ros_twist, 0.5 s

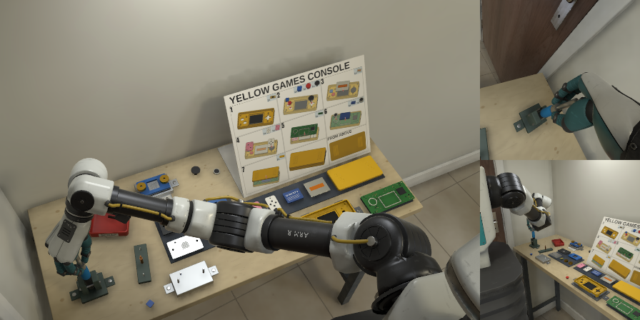R 563 -430 939, 0 0 -100, 69 72 0, 10, tips 14 34 124, 24 59 126, 7 59 125, -10 40 62, -21 40 56. Base. Camera 361 111 1993, -16 -57 -80, -97 22 4

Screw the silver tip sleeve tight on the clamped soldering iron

twist: {linear: {x: -0.003, y: 0.001, z: -0.001}, angular: {x: -0.01, y: 0.00, z: -1.70}}
gripper: {position: 0.000}
thumb: {thumb_x: 0.003, thumb_y: 0.009, thumb_z: -0.003}
index: {index_x: -0.001, index_y: -0.005, index_z: -0.002}
middle: {middle_x: -0.002, middle_y: -0.004, middle_z: -0.002}
ring: {ring_x: 0.000, ring_y: 0.002, ring_z: -0.006}
little: {little_x: -0.002, little_y: 0.002, little_z: -0.006}
cmd_vel: {linear: {x: 0.000, y: 0.000}, angular: {z: 0.000}}
